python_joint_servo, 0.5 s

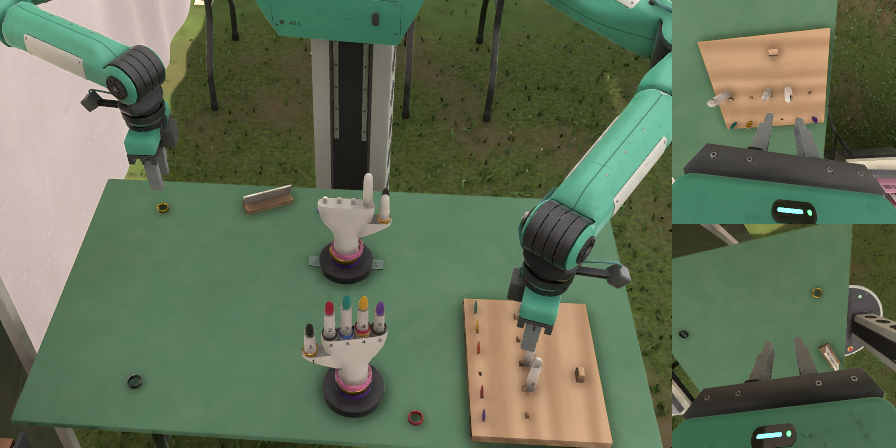R joints 70 62 -81 129 -103 88 -28, 434 -259 178, -1 1 -100, -100 -8 1, 31. L joints 86 51 -100 84 -91 77 113, 648 371 147, -1 0 -100, 99 -17 -1, 32. Torso joints 669. Base. Camera 1388 207 1094, -69 -12 -71, -16 99 -1
right.servo_j([1.215, 1.075, -1.415, 2.244, -1.791, 1.542, -0.496])
right.gripper.move(0.031)
left.servo_j([1.497, 0.897, -1.749, 1.471, -1.596, 1.337, 1.980])
left.gripper.move(0.032)
torso.move(0.669)
base.move(0.000, 0.000, 0.000)

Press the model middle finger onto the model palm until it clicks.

right.servo_j([1.216, 1.076, -1.415, 2.245, -1.790, 1.543, -0.495])
left.servo_j([1.448, 0.873, -1.752, 1.385, -1.612, 1.292, 2.085])
